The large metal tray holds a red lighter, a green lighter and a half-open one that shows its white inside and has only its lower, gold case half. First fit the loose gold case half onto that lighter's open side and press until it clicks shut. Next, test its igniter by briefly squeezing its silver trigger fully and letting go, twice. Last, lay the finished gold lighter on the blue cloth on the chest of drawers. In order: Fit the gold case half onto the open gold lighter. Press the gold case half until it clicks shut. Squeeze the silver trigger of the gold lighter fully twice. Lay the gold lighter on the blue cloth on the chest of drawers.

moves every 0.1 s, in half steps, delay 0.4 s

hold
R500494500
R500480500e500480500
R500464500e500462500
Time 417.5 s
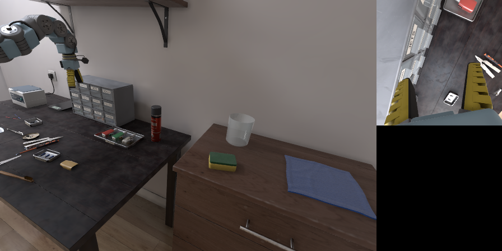C525 R349571501507600502518500402092e329516447

R500456502e500456500
R500458500e500458500
R500466500e500462498
R500482500e500478502
hold
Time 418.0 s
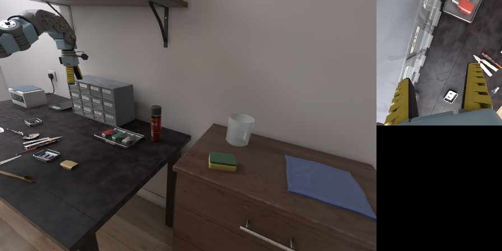C525 R349565501507600502518500402092e329512447

hold
hold
hold
R498502498502502500462
R483514495508516497500
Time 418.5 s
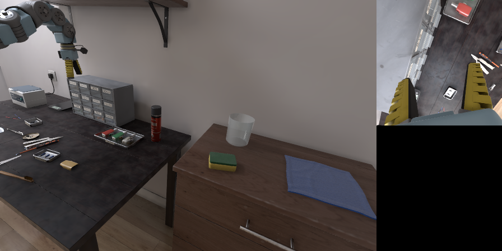C525 R349559501507600502518500402092e329504447

R468528489513532496500
R455540485521544494500e480558442
R449544484528552495500
R444546483530554499500
R446550480531554501500
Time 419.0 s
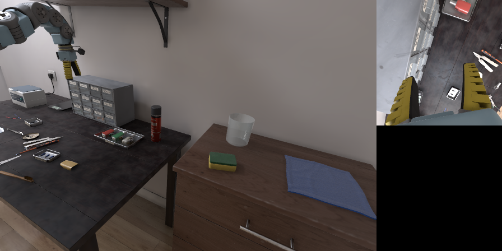C525 R346561501510599505509504401074e329505444

R446550482533554503500e455542426
R444548481533552505500e450542427
R446546480536550508500
R446544482536546508500
R459536484528538508500
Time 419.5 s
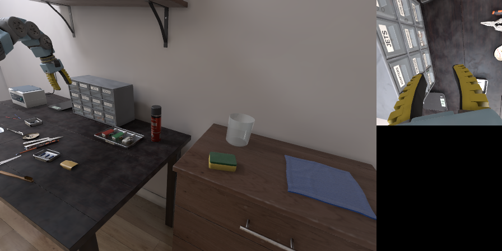C525 R332574496520595523462529412055e320521427

R468524491521526507500
R487512496513514504500
R498504498
hold
hold
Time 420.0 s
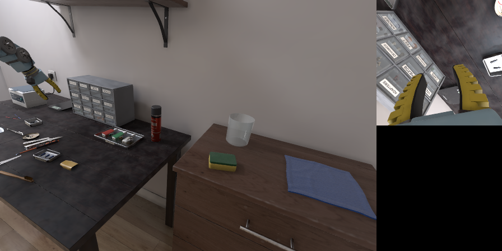C525 R318585492528588539429546447055e304534411

R500500500
B503500501
B508500503
B514500506
B520500508
B526500511
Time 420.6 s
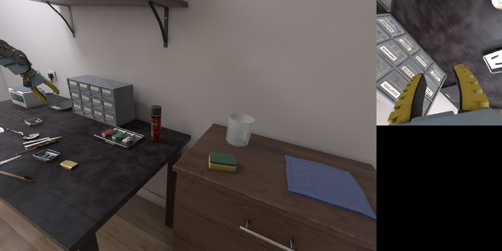C525 R317586492529586541427548451055e301536408

B532500513
B537499515
B541498516
B545498518
B550498521
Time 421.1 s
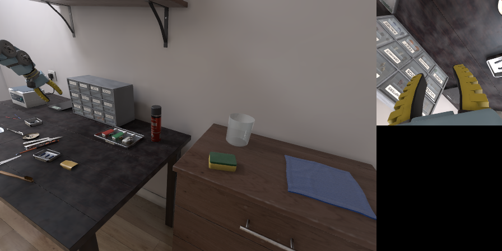C525 R323586490527586542428548449055e309537406

B554496523
B557494524
B560494524
B563492526
B565490527
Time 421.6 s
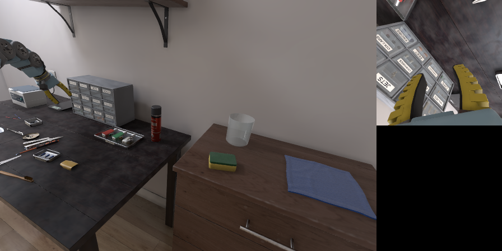C525 R339586485525586544432548445055e330537400

B567489528
B567487528
B567486529
B567485529
B566482529
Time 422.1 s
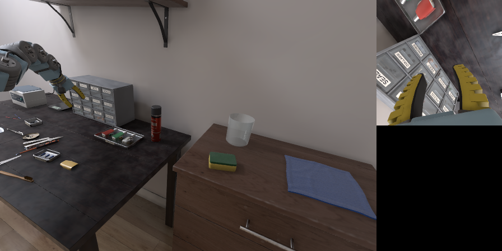C525 R361586477520587546438547438055e361537391

B565481529
B564481529
B562479528
B558478527
B556479526
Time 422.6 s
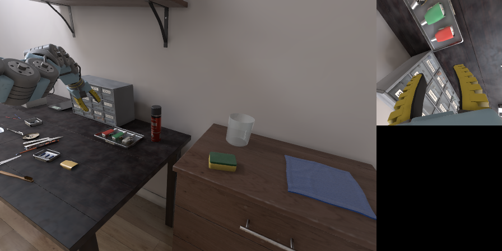C525 R386586467515586548445548431055e395536382

B553479525
B549478524
B545479523
B541481521
B537482519
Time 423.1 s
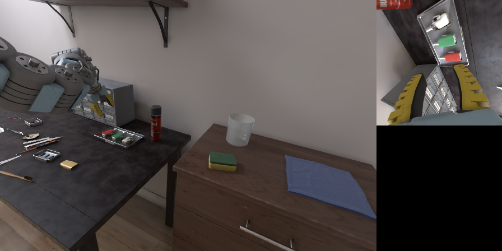C525 R407586457510586549453548426055e425537373

B533482518
B529484516
B525487513
B520488511
B516490509
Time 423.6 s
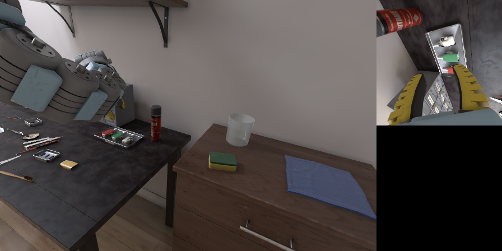C525 R422586449505586550459548422055e447536367

B512493506
B508496504
hold
hold
hold
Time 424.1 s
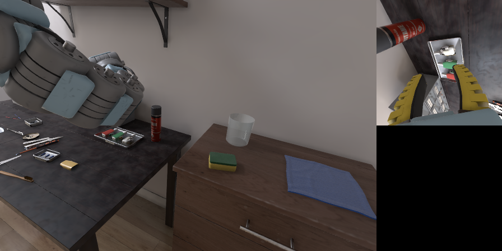C525 R430586443503587550463547420055e459537363

hold
hold
R484508480499500502500
R467518458500498506500
R454528440499498508500
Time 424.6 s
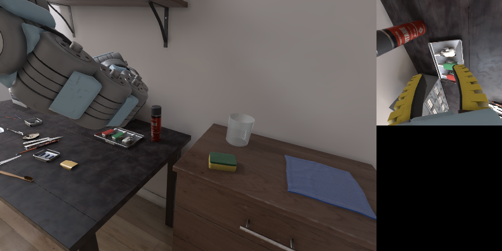C525 R431586443502586550464547420055e461536363

R449532435499498508500
R444536431496496509500
R446536432496496509500
R445536434495496511500
R444538431494496510500
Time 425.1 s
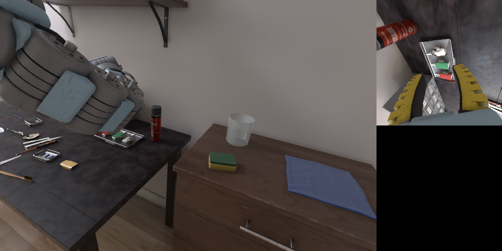C525 R425589435499587550463546419055e459539356

R445540434494496510500
R446542432492496510500
R448540437492498510500
R451540441492498510500
R462534450492496508500
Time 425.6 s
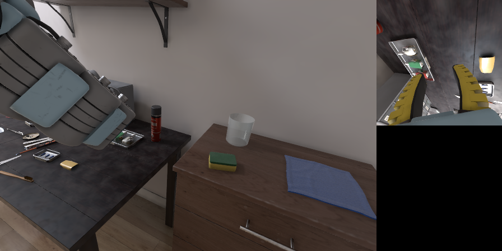C525 R410600416490588547461540417055e454544343

R474524468495498507500
R487512484
hold
hold
hold
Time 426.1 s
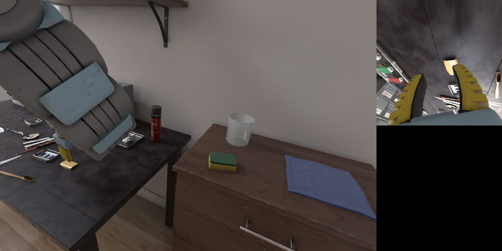C525 R396611399482590540460531413055e453549337

R493514506487498495500
R486528512475498487500
R478532521468500483500
R479540513461500479500
R479536513465500481500
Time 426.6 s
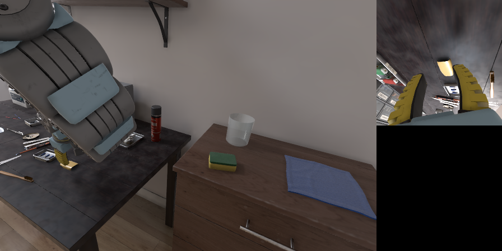C525 R394613397480590539460529413055e452550336

R483526510472500484500
R491526505479500489500
R493522506488500493500
R500524500
R497520501498500499472
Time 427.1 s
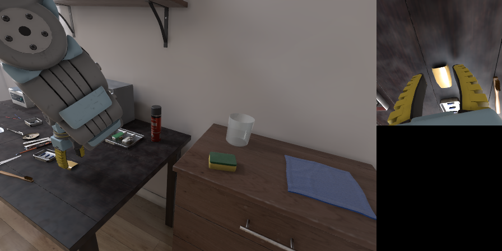C525 R390622401494599511464508407055e438555357

R500512500
hold
R499502497
R499502497
R500490500
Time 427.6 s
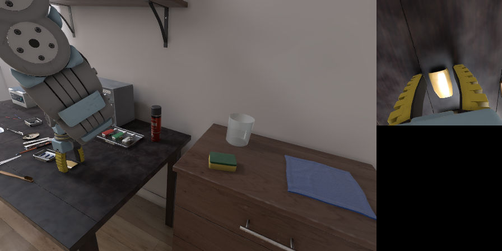C525 R388629402500600500464500407050e431557364

R502474501500500500494
R504468506
R505470509
R505482509
R503494503
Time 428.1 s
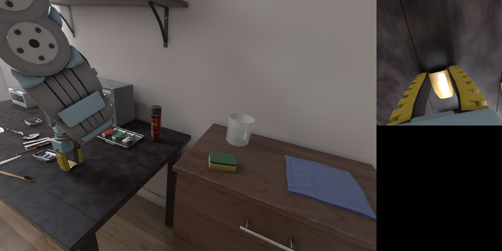C525 R388628402500600500464500407036e431557364

hold
hold
R514490519508516501500
R527480539517532505500
R535476551520544508500
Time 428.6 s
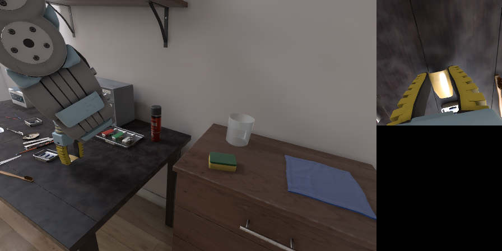C525 R389622403500600500464500407035e432555365

R540472560521552511500e522496479
R545472564519556512500
R549478564514558512500
R549482566510558513500
R550484568505558513500
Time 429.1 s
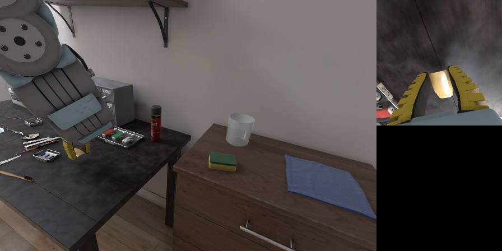C525 R394619410498599510444507417035e434555362

R550488568499560513500
R550492566492558510500
R547496565487558505500
R547500563483558504500
R545502558480554502500
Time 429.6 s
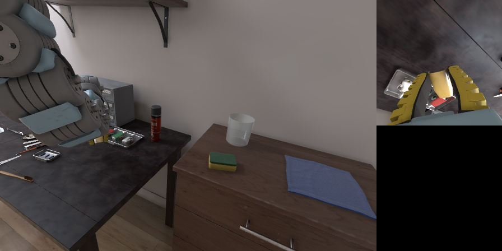C525 R408612429495597523408505460035e435555362

R542506554477550499500
R532504543479540498500
R523502529486528496500
R511502511493514497500
R502498505498504499500
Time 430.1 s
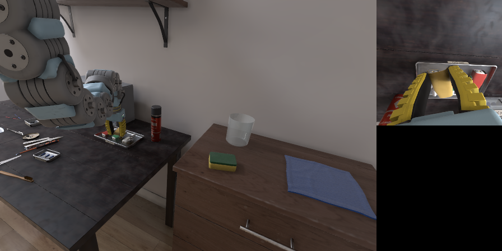C525 R422612446498599511401497515035e430553383

hold
hold
R498524499
R498546499499500497500
R499546497
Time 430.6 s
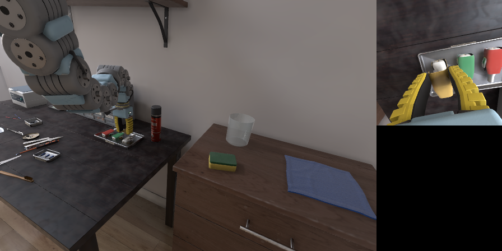C525 R427613454501600499407502537035e429549397

R501534498
R500518500
hold
hold
hold
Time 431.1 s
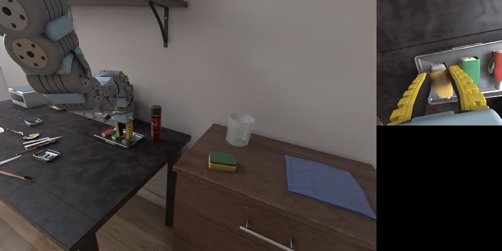C525 R427621453502600498407503537035e428551398

R501504498
R501508498
R501508498
R500506500
R500504500
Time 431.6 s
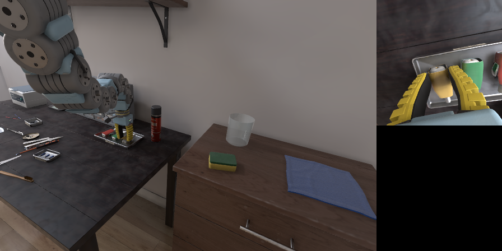C525 R427623454502600499407503537035e428552398

R500504500
R500508500
R500510500
hold
R500510500500500500504
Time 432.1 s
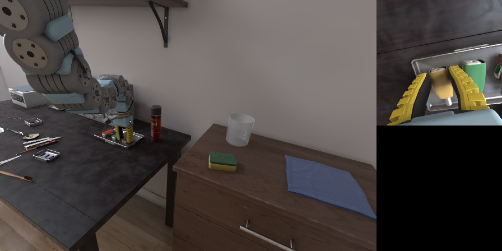C525 R427625453502600498407503537035e428553397

hold
hold
hold
hold
R500510500500500500511
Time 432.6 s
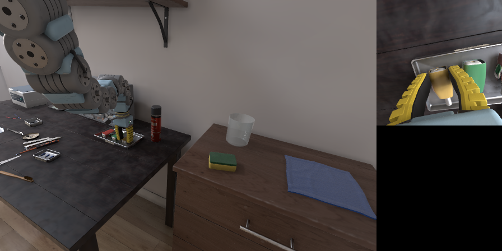C525 R427625453503600499407503537036e427553397

hold
hold
hold
R500500500501500503500
R499502497502500505500
R499502497502500505500
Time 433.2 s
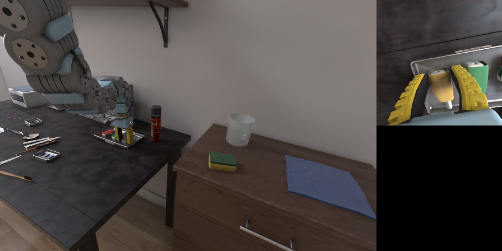C525 R427626453503600498407503537045e427553398

hold
hold
R501500498
hold
hold
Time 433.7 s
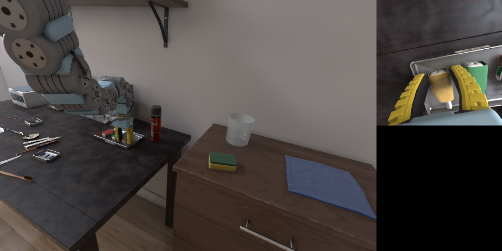C525 R426626453500600500407500537045e428553396

hold
R502500501500500500482
hold
hold
hold
hold
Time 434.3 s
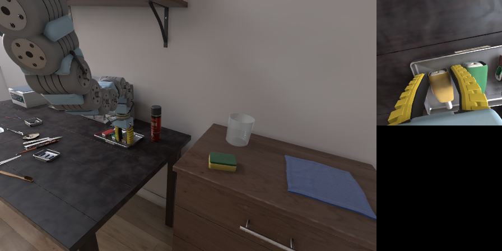C525 R427626453500600500407500537045e428554396

R500496500
R500490500500500500492e507498499
R500480500500500500504e508494497
R498472499e503492499
R498472499
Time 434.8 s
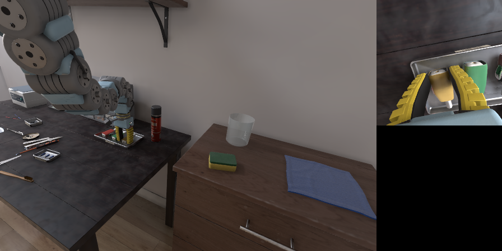C525 R427626453500600500407500537037e429553396

R500476500
R499484502500500500500
hold
hold
hold
